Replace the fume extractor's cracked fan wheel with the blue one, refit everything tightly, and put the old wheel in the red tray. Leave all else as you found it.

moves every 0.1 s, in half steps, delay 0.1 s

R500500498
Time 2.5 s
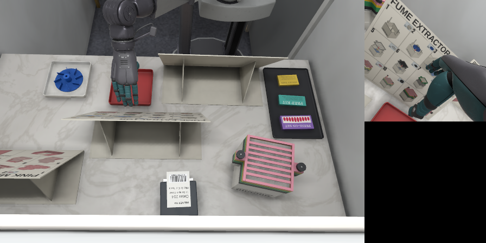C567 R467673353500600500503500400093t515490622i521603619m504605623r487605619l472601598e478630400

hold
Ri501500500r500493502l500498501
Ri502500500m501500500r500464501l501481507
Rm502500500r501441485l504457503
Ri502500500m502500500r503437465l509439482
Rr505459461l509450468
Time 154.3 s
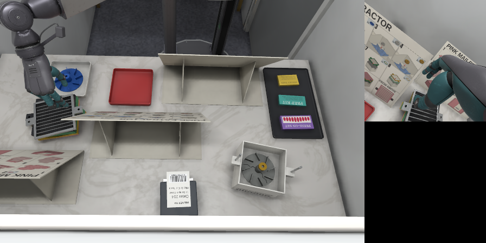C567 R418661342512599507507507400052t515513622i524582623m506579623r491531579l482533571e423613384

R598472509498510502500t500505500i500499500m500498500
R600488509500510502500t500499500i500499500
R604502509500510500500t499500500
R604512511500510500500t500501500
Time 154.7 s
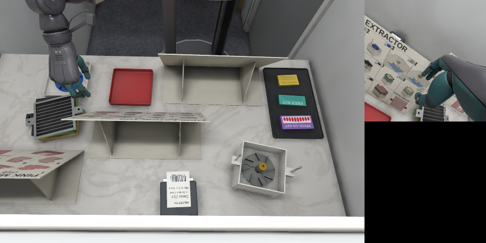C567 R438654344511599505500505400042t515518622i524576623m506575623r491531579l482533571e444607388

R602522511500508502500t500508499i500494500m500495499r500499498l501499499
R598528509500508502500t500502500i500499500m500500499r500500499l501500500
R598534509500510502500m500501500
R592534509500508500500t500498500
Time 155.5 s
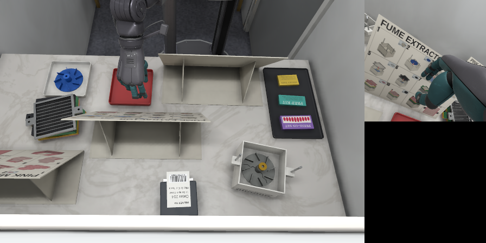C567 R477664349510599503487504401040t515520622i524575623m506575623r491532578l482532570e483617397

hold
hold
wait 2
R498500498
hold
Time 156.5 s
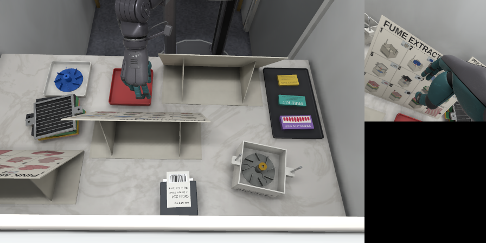C567 R478665349510599503487504401040t515520622i524575623m506575623r491532578l482532570e484618398

B501531500
R510500498502500502500 B501543500
B501547500
R500500498 B501543500
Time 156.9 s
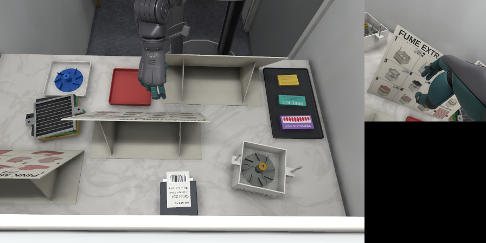C567 R493665349510599503487505401040t515520622i524575623m506575623r491532578l482532570e497618397

B501531500
B501515500
hold
hold
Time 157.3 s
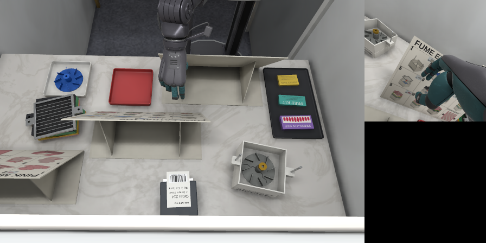C567 R504665349509599503487505401040t515520622i524575623m506575623r491532578l482532570e509618397

hold
hold
hold
hold
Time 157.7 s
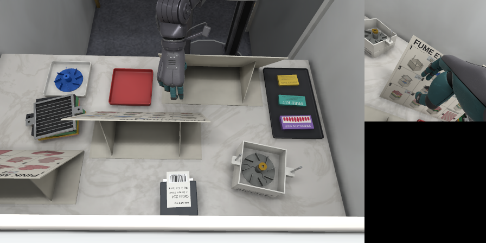C567 R504665349510599503487505401040t515520622i524575623m506575623r491532578l482532570e510618397

hold
R532500489500504502500
R565498480500510502500
R587498475498512502500
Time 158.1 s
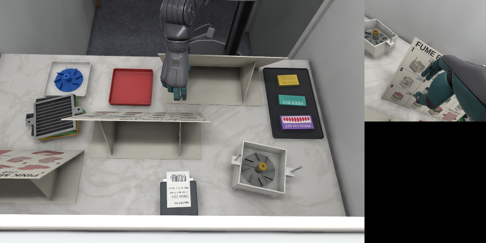C567 R508665347509600503485505401040t515520622i524575623m506575623r491532578l482532570e512618397

R595500471498512504500
R597502469500514504500
R595504465500514502500
R591508455498514502500
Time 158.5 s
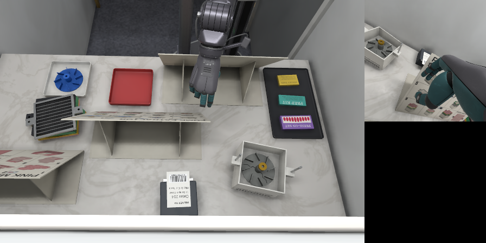C567 R528665341507600502474504403040t515520622i524575623m506575623r491532578l482532570e532618393

R588510447498514504500
R582514439500516504500
R576516432500516502500
R568518428498514502500
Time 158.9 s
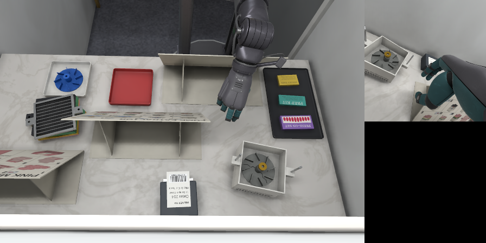C567 R547668329504600501463502407040t515520622i524575623m506575623r491532578l482532570e551620383

R564520424498514502500
R558524422500514504500
R557528418500514504500
R552538422498514502500
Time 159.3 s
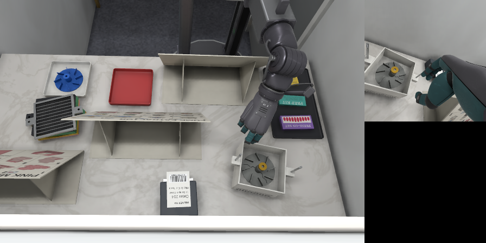C567 R561673313502600501453501412040t515520622i524575623m506575623r491532578l482532570e566623366

R548546425498512502500
R542562437500510502500
R531570453500508502500
R519572473
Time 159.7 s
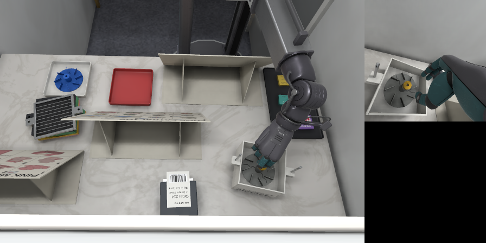C567 R571684298500600501446501416040t515520622i524575623m506575623r491532578l482532570e578632349

R506560488498502500500
R500534496
hold
hold
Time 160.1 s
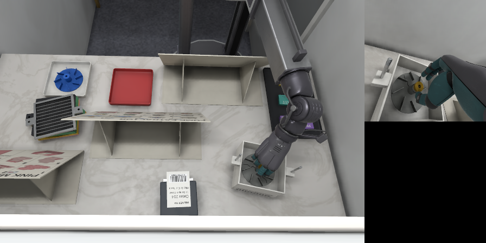C567 R573695295500600500444500417040t515520622i524575623m506575623r491532578l482532570e582643345

hold
hold
R498512500
R498522500
R498524500
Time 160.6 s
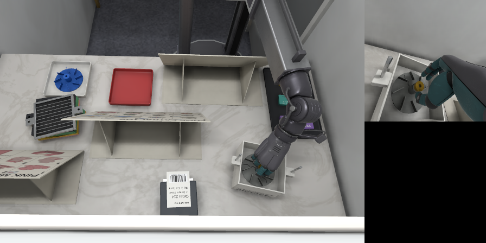C567 R573696296500600500444500417040t515520622i524575623m506575623r491532578l482532570e582643345

R498520500
hold
hold
hold
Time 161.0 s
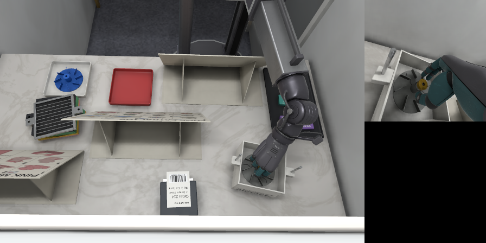C567 R573699296500600500444500417040t515520622i524575623m506575623r491532578l482532570e581647345

hold
Rt500501500i500496500m500498500
Rt500505500i500493500m500495500
Ri500493500
Ri500493500m500495500
Rt500503500i500493499m500495500
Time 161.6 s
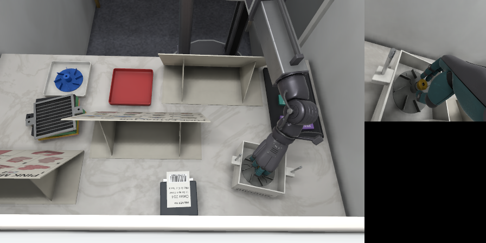C567 R573699296500600500444500417030t515524622i524569623m506571623r491532578l482532570e581647345

Rt500503500i500493499m500495500
Rt500504500m500495500
Rt500504500i499500500m500495500
Rt500504500i500501500m500495500
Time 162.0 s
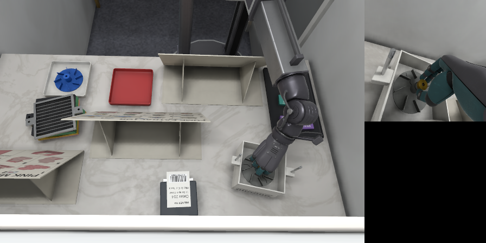C567 R573699295500600500444500417022t515527622i524564623m506565623r491532578l482532570e581647345

Rt500501500i499500500m500499500
Rt501511496i499492498m500494497r500499498l501500499
Rt502519493i498488497m500491495r500499496l501499496
R498500500500496500500t501516494i499490497m500491496l502499496
R498500500500480500500t502519493i499489497m499491496r500499496l502499496
R498500500500462498500t502522492i498487497m499489496r500499496l502499496
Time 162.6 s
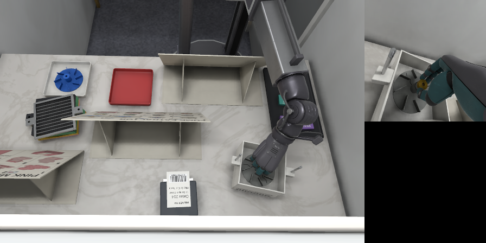C567 R573699296500600500445500416018t516530621i523564623m506563622r491531576l482532567e581647346

R496500500500454498500i498488497r500499496l501499496
R496500500500452500500t500523491i498487497r500499496l501499496
R496500500500452500500t498526489i498485496m500488495r500499496l501499496
R498500500500452500500t497528487i497483495m500487494r500499496
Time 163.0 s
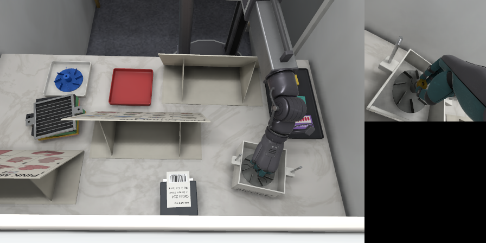C567 R573699296500600500474500403017t520531621i524563623m505562622r492530572l484530562e574647348

R498500500500452500500t495529486i497482494m500486493r500499496l500500498
R496500500500454498500t494528486i497481494r500499496
R496500500500470498500t492528487r500500496l500501499
Rt490527487r500500496l500501499
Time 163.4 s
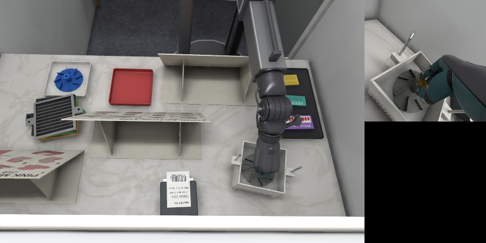C567 R573699296500600500508500400015t524532621i523564623m505560622r492528568l484530559e566647348

hold
Rt487527486m501488494r500500497
R498500502502496500500
R498500502502486500500t486527486r500501497
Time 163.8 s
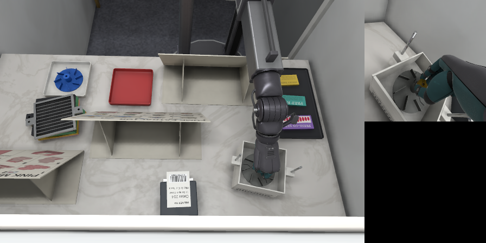C567 R573699295500600499512499401015t524532621i523564623m505560621r492528566l483531557e564647348

R498500502502476500500
R496500502500480500500t485527486m499487494
hold
Rt486527486i498482494
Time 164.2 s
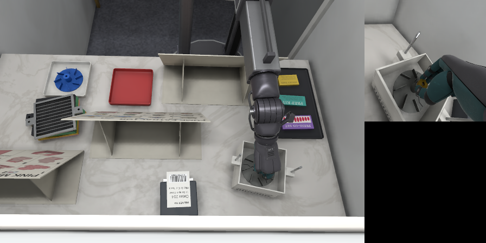C567 R573699296500600500524500403016t521532621i523564623m506562622r492529564l483531557e562647347

Rt492527487i498484495m500483493
R490500498t498521491i499490497m500486494r500500499
Rt503507498i499498499m499494498l501500500
Rt506500501i499502501m499499500r499500500l500500499
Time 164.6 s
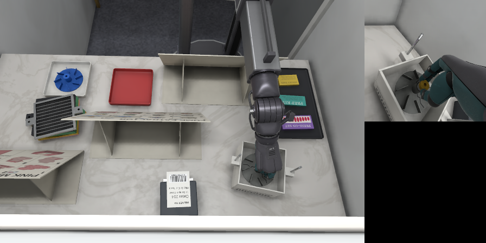C567 R574699296500600499525499403016t507532620i524560622m508566623r492529564l483531557e562647347

Rt505499500i499503500m499500499r499500500l499500500
Rr500500499l500500501
Rt500500499i500500499m499501499r501500500l500500501
Rt500498500i499501499m499503500
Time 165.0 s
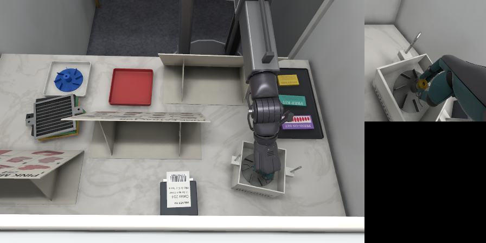C567 R573699296500600499525500403022t513529621i524565623m506567623r492529564l482531556e561647347

Rt501493500i499506499m500506500r500500503l500500502
Rt501489501i499511499m500509501l500500508
Rt502492501i500512498m501506500r499501509
Rt501496501i501506500r499501504l500501509
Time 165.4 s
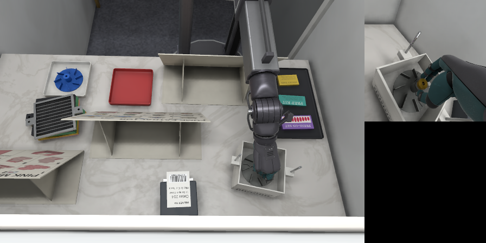C567 R572699296500600500525500403033t514524621i523571622m506572623r492529566l482531559e561647347

Ri501500501r499502508l500501505
Rr499502506l500502504
Rr500501504l500501502
Rr500501502l500501502
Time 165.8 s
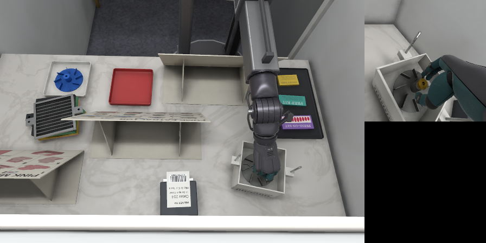C567 R572699296500600500525500403041t514519622i524576623m507575623r491531575l482531567e561647347

Rr500500501l500500503
hold
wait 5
R498500502502540500500
R498500502502582500500
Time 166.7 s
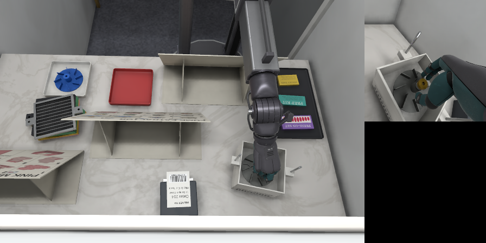C567 R572699296500600500521500402041t514519622i524575623m507575623r491531578l482532570e561647347

R502498500498596500500
R500498498498592502500
R500498498498558502500
R500498498498522502500
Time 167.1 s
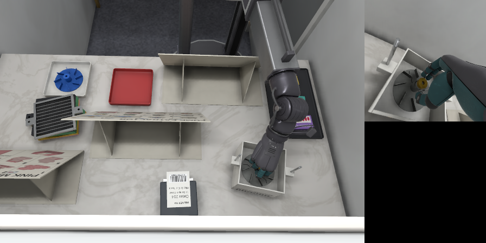C567 R573699296501600500457501410041t514519622i524575623m507575623r491531578l482532570e576647348

hold
R498500498
hold
R500502498
R502502496502500500500
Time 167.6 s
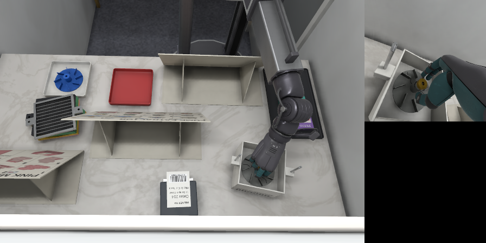C567 R573699296500600500454500411041t514519622i524575623m507575623r491531578l482532570e578647347

hold
hold
hold
Rt501503500i500495500m500497500
Rt501505500i500493500m500495500
